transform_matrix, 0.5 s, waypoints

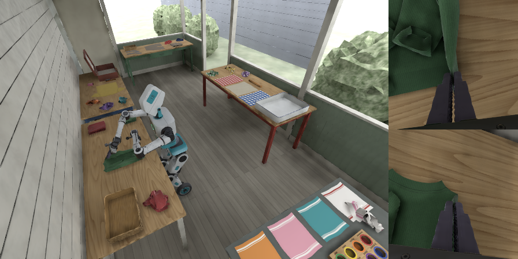R 666 -76 58, 57 -17 -80, 0 -98 20, 4. L 335 -76 46, 0 -23 -97, 0 -97 23, 5. Base. Camera 387 1572 1506, -32 -70 -64, -89 45 -5
right matrix: 0.818 -0.001 0.575 0.666 0.116 -0.979 -0.167 -0.076 0.563 0.203 -0.801 0.058; gripper: 0.004
left matrix: 1.000 0.002 0.000 0.335 0.002 -0.974 -0.227 -0.076 -0.001 0.227 -0.974 0.046; gripper: 0.005
base: 0.000 0.000 0.000

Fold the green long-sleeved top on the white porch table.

right matrix: 0.816 -0.004 0.578 0.666 0.191 -0.942 -0.276 -0.060 0.545 0.336 -0.768 0.037; gripper: 0.000
left matrix: 1.000 0.002 -0.001 0.335 0.001 -0.941 -0.338 -0.063 -0.001 0.338 -0.941 0.027; gripper: 0.006
